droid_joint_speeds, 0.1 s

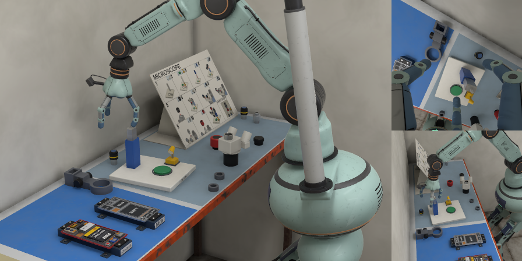R joints -1 26 86 2 48 105, 569 17 963, 17 3 -99, -25 -96 -7, 110, tips 0 -62 146, 55 32 147, -55 31 147. Torso joints 236. Base. Camera -305 1759 1683, 30 -88 -37, -95 -32 -1

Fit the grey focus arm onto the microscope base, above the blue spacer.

[-0.11, 0.13, -0.16, -0.02, -0.02, -0.58, 0.23, 0.000, 0.000, 0.000, 0.000, 0.000, 0.000, 0.000, 0.000, 0.000, 0.000, 0.000, 0.000, 0.00]
